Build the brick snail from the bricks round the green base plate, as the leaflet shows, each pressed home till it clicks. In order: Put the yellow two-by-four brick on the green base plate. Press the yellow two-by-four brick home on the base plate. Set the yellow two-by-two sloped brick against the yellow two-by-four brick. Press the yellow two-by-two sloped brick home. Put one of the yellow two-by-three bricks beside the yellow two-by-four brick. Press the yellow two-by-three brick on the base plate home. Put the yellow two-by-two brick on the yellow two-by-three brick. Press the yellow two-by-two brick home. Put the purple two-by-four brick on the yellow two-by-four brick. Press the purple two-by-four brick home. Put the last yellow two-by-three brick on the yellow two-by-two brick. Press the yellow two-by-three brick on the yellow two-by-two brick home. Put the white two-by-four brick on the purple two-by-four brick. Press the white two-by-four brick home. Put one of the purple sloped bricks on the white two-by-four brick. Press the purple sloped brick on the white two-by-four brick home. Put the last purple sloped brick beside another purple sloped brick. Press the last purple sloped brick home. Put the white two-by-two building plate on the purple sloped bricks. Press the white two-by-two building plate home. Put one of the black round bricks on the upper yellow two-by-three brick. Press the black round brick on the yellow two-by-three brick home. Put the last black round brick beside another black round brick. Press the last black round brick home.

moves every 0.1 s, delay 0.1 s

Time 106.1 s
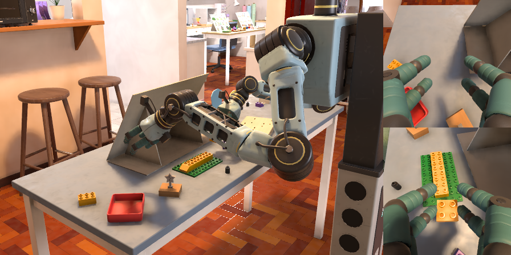C519 R520614566444564446431500572026t519479631i519521631m481522631r481478631e629593602 L462600508440566546562501578044t519530631i519470631m481470631r481530632e561583435

R483506472m500490497
hold
R500502495
Rr500510497
hold
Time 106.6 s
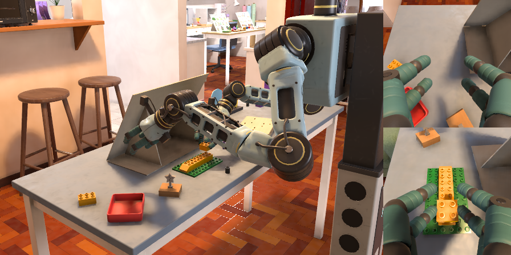C519 R512617554450563441424499565026t519479631i519521631m481522631r481478631e619593598 L462600508440566546562501578044t519530631i519470631m481470631r481530632e561583435

hold
R503504500500499500500m500490497
R504509502
R505512502500498500500
R504512502
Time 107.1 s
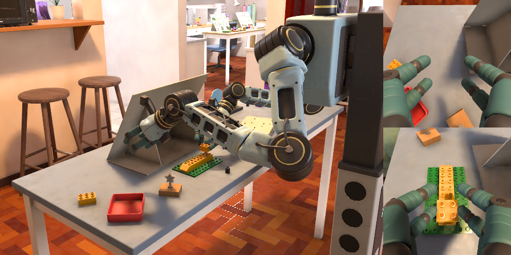C519 R512618554450563441423499564026t519479631i519521631m481522631r481478631e619593598 L462600508440566546562501578044t519530631i519470631m481470631r481530632e561583435

Rm500489497
R503505500
Rr500511497
hold
hold
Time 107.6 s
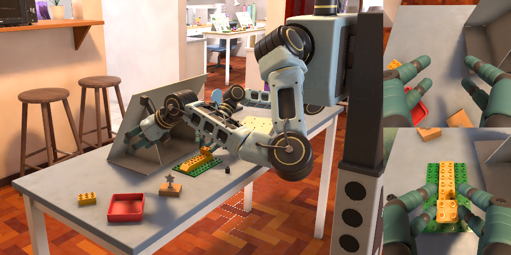C519 R513621555451563440422499563026t519479631i519521631m481522631r481478631e620593597 L462600508440566546562501578044t519530631i519470631m481470631r481530632e561583435

Rm500489496
R502501499500501500500
hold
hold
R503503500
R503504500
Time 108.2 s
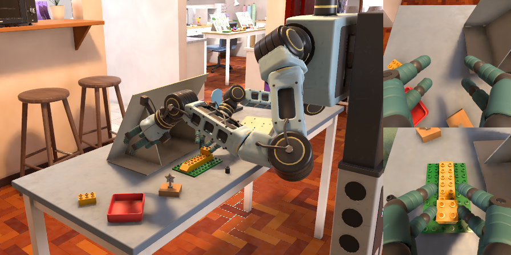C519 R513621555450563440423500564026t519479631i519521631m481521631r481478631e620593597 L462600508440566546562501578044t519530631i519470631m481470631r481530632e561583435

R503505500m500489497r500512497
R502504500500500500500
hold
hold
hold
Rt500491500i500509500m500498498r500502498
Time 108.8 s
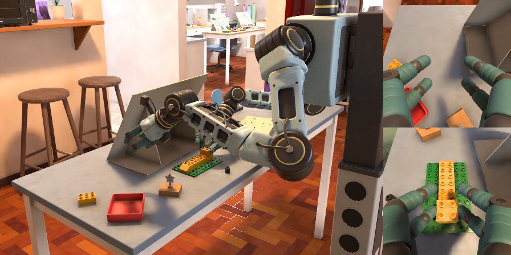C519 R513621555450563440423500564026t519479631i519521631m481521631r481478631e620593597 L462600508440566546562501578044t519530631i519470631m481470631r481530632e561583435

Rm500500498r500501498
Rm500502499r500499499
Rm500503499r500499499
Rm500503500r500497500
R503501499m500505501r500496500
Rm500505501r500495501
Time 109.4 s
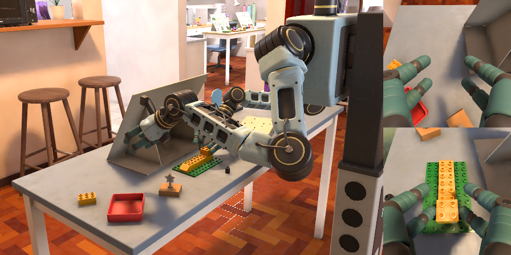C519 R512622555450563440423500564044t519470631i519530631m481524629r481476630e620594597 L462600508440566546562501578044t519530631i519470631m481470631r481530632e561583435

Rr500495501
Rm500503501
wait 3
R503501500
R504501501
R504501502
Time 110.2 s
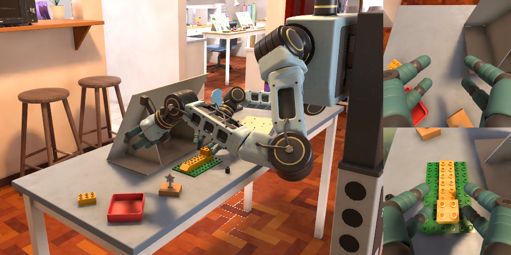C519 R513622555450563440423500564044t519470631i519530631m481530631r481470631e620594597 L462600508440566546562501578044t519530631i519470631m481470631r481530632e561583435

hold
hold
hold
R502490499
R502480500
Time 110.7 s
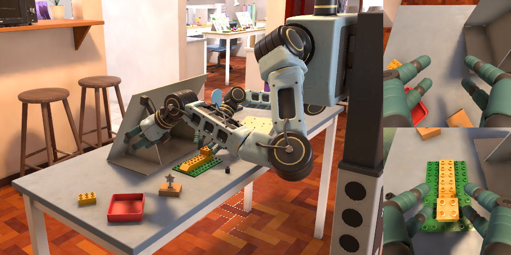C519 R513622555450563440423500564044t519470631i519530631m481530631r481470631e620594597 L462600508440566546562501578044t519530631i519470631m481470631r481530632e561583435

R498478504
R494485509
R489493514
R488499517
R491503513
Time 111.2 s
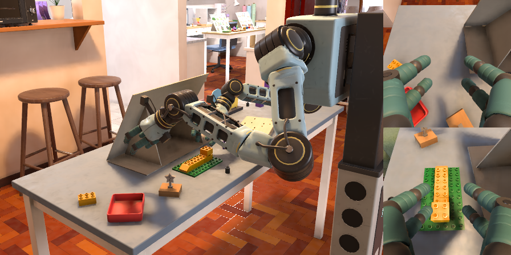C519 R510615558450563440423500564044t519470631i519530631m481530631r481470631e618592599 L462600508440566546562501578044t519530631i519470631m481470631r481530632e561583435

R497508507
R501514503
R502519501
R503517500
R503511500
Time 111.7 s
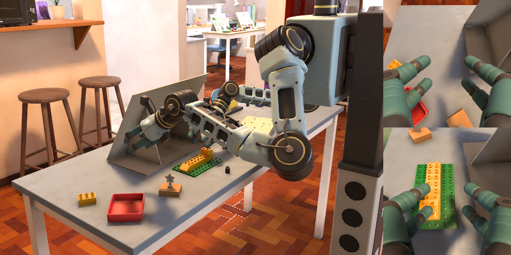C519 R508618561450562440423500564044t519470631i519530631m481530631r481471630e616591599 L462600508440566546562501578044t519530631i519470631m481470631r481530632e561583435

R503503500
R503495500r500497502
R509485495r500496502
R514477490
R515480489r500499500
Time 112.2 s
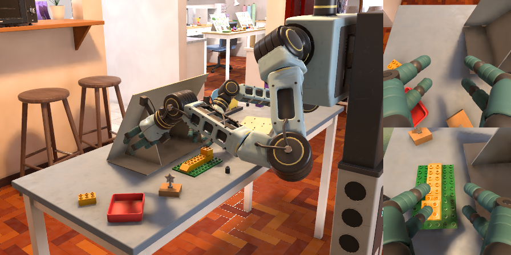C519 R509616560451563440423500564044t519470631i519530631m481530631r481470631e616591599 L462600508440566546562501578044t519530631i519470631m481470631r481530632e560583435

hold
Rr500501500
R502500499500500500500r500501500
R502501500
hold
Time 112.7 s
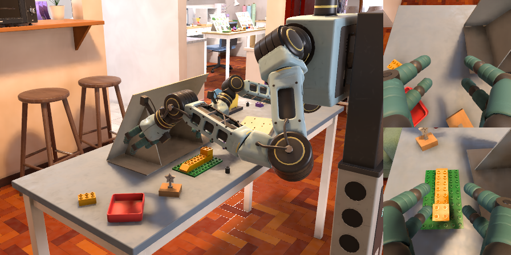C519 R511612558450563440423500564044t519470631i519530631m481530631r481470631e618592600 L462600508440566546562501578044t519530631i519470631m481470631r481530632e561583435

R498505502
R490512505
R486519507
R490522505
R496520502
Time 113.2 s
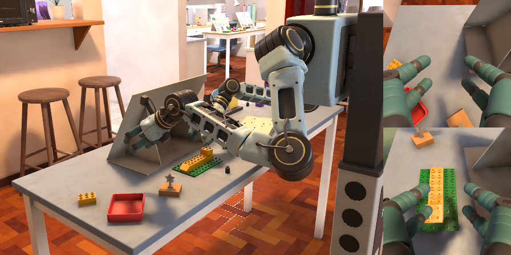C519 R507616560450563440423500564044t519470631i519530631m481530631r481470631e615591599 L462600508440566546562501578044t519530631i519470631m481470631r481530632e561583435

R500515499
R502511499
hold
R502504501
R503495502
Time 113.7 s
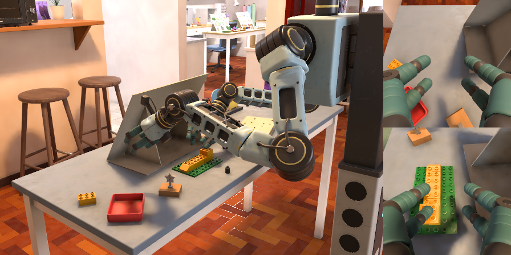C519 R506619559450562439423501564044t519470631i519530631m481530631r481471631e614591598 L462600507440565546562501578044t519530631i519470631m481470631r481530632e561583435

R507485499
R514475493r500499500
R517476490
R513485491r500500499
Rr500501500
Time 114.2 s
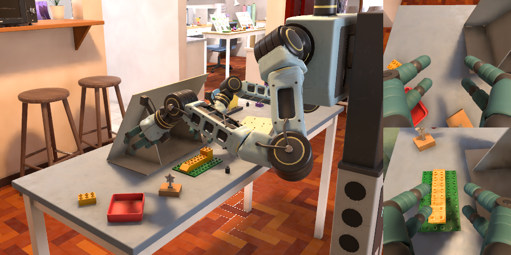C519 R510612558450563440423500564044t519470631i519530631m481530631r481469631e616592599 L462600508440566546562501578044t519530631i519470631m481470631r481530632e561583435

hold
hold
hold
R503497499t500494500i500506500m500505500r500494500
R504493501500501500500t500491500i500508500m500508500r500491500
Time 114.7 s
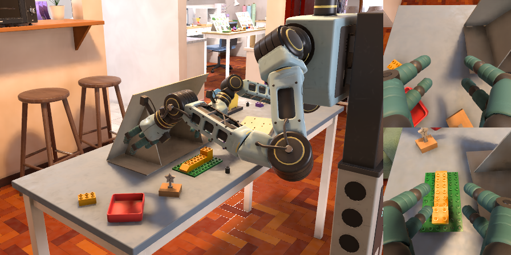C519 R510611557450563440423500564044t519470631i519530631m481530631r481470631e616592599 L462600508440566546562501578044t519530631i519470631m481470631r481530632e561583435

R510492508500507500500
R518493517501513500500
R524496522501518500500
R526498525501520500500
R526502525500521500500i500501500
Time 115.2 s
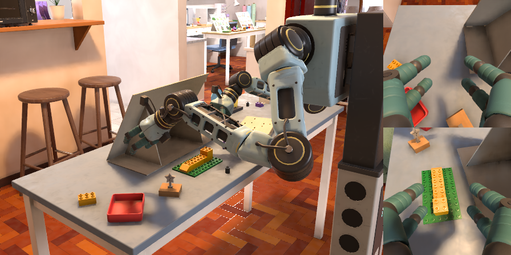C519 R515608563442563449433500575060t519461631i519538631m481538631r481462631e623593601 L462600508440566546562501578044t519530631i519470631m481470631r481530632e561583435

R525504525500521500500
R526507524500521500500
R526509524500521500500
R526511525500521500500
R526514525501521500500
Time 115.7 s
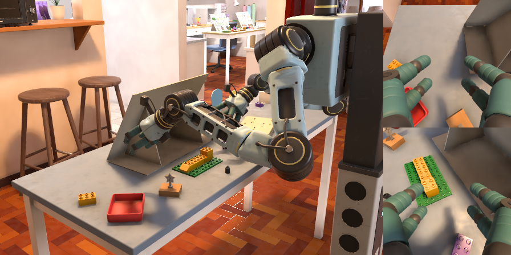C519 R525609574429563468459500591061t519461631i519538631m481538631r481462631e640595598 L462600508440566546562501578044t519530631i519470631m481470631r481530632e561583435

R526517525501522499500e519500491
R525519524501521499500e516501489
R523519522500520500500e512501488
R520518519500517500500
R514513512
